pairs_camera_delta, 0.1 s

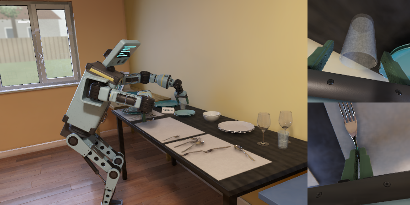R -80 144 1971, 6 97 22, 42 17 -89, 6. L 278 -2 2334, 30 79 53, -83 -6 56, 90. Base. Camera 566, -7 -98 -21

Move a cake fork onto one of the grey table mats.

R: position x=+0 y=+7 z=+1 rotation rx=+0.1 ry=+0.0 rz=+0.0 grip=-6 | L: position x=+1 y=+15 z=+3 rotation rx=+0.0 ry=+0.1 rz=-0.1 | base forward=+0 left=+0 turn_left=+0.0
